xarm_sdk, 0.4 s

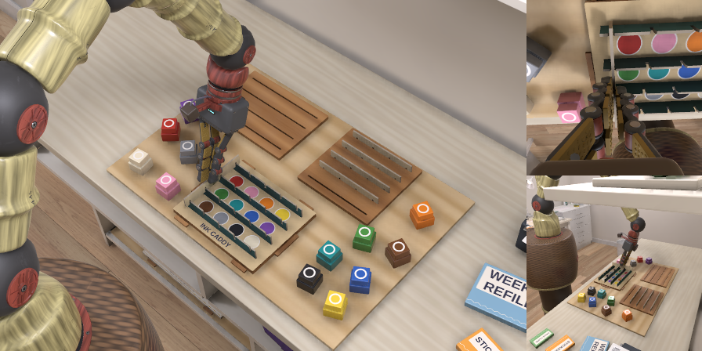R 509 -141 891, -29 18 -94, -54 -84 0, 2. Base. Camera -449 -526 2109, 61 18 -77, 20 -98 -7
arm.set_servo_cartesian([509.4, -140.6, 891.3, -180.0, 19.8, -32.4])
arm.set_gripper_position(14)
base.move(0.0, 0.0, 0.0)

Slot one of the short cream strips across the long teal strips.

arm.set_servo_cartesian([509.7, -140.9, 881.3, -180.0, 19.8, -32.4])
arm.set_gripper_position(0)
